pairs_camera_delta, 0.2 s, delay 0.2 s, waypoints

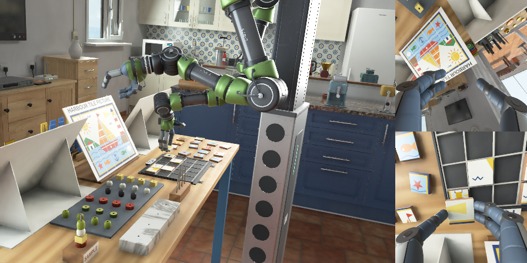R -141 67 1730, -6 93 35, -32 32 -89, 45, tips 0 -32 145, 12 30 146, -12 30 146. L -292 -149 1308, -72 49 49, -67 -31 -67, 53, tips 0 36 145, 12 -35 147, -12 -34 146. Base. Camera 588, 9 -96 -26

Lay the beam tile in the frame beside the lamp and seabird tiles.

R: position x=-5 y=+29 z=-41 rotation rx=+2.4 ry=-1.4 rz=-1.7 grip=-14 thumb thumb_x=+0 thumb_y=+4 thumb_z=-1 index index_x=+0 index_y=-3 index_z=-1 middle middle_x=+0 middle_y=-2 middle_z=-1 | L: position x=+0 y=+0 z=+0 rotation rx=+0.0 ry=+0.2 rz=-0.1 grip=-1 thumb thumb_x=+0 thumb_y=+0 thumb_z=+0 index index_x=+0 index_y=-1 index_z=-1 middle middle_x=+0 middle_y=+0 middle_z=+0 | base forward=+0 left=+0 turn_left=+0.0
